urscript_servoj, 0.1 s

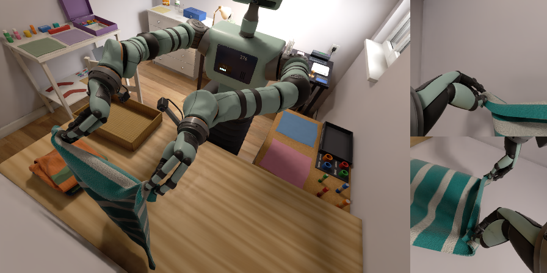R joints 92 28 -49 46 58 -41 -26, 765 -87 486, 86 -28 -42, 40 89 23, 1, tips 11 34 104, 14 49 105, 3 47 104. L joints 102 32 -87 55 35 -64 147, 764 111 486, 86 -18 -47, -47 -62 -62, 0, tips 16 -37 103, 22 -49 105, 4 -45 104. Torso joints 384. Base. Camera 875 227 794, -62 -23 -75, -48 87 12
servoj([1.6104, 0.4906, -0.8578, 0.8038, 1.0127, -0.7164, -0.4489]) # right
rq_move(252) # right
set_thumb([0.011, 0.034, 0.104]) # right
set_index([0.014, 0.049, 0.105]) # right
set_middle([0.003, 0.047, 0.104]) # right
servoj([1.7739, 0.5617, -1.5127, 0.9514, 0.6109, -1.1236, 2.5595]) # left
rq_move(255) # left
set_thumb([0.016, -0.037, 0.103]) # left
set_index([0.022, -0.049, 0.105]) # left
set_middle([0.004, -0.045, 0.104]) # left
set_torso([0.384])
set_base([0.000, 0.000, 0.0000])

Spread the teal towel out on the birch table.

servoj([1.6102, 0.4909, -0.8578, 0.8049, 1.0114, -0.7169, -0.4474]) # right
rq_move(255) # right
set_thumb([0.016, 0.059, 0.092]) # right
set_index([0.017, 0.031, 0.098]) # right
set_middle([0.004, 0.043, 0.102]) # right
servoj([1.7738, 0.5624, -1.5126, 0.9527, 0.6101, -1.1241, 2.5605]) # left
set_thumb([0.016, -0.058, 0.092]) # left
set_index([0.017, -0.033, 0.098]) # left
set_middle([0.004, -0.039, 0.101]) # left
